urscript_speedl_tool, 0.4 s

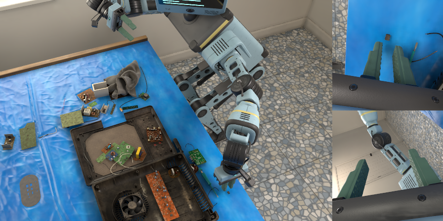R -134 863 1183, 71 32 -62, -22 95 23, 62. L 240 1156 639, 1 100 -4, -91 -1 -41, 18. Camera 1188, 1 75 66, 100 -1 0

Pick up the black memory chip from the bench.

speedl(in_tool([0.000, 0.000, 0.000, 0.00, 0.00, 0.00]), a=5) # right
rq_move(110) # right
speedl(in_tool([-0.004, -0.006, 0.019, 0.01, 0.02, 0.02]), a=5) # left
rq_move(214) # left
